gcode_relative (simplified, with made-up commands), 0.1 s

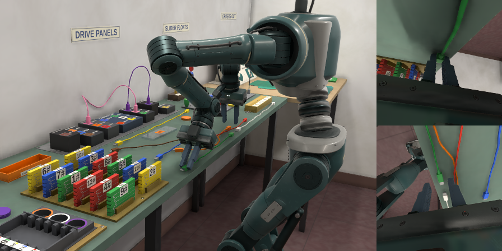R 249 -32 871, 0 -21 -98, 100 0 0, 34. L 252 338 816, 1 70 -71, -100 2 0, 13. Base. Camera -245 1430 1282, 40 -88 -28, -90 -42 4

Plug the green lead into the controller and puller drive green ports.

T1 G91 G1 X-0.5 Y0.8 Z-3.3 A-4.2 B0.1 C0.0 S33.9
T2 G91 G1 X0.6 Y0.2 Z2.6 A-3.8 B0.0 C0.0 S0.0
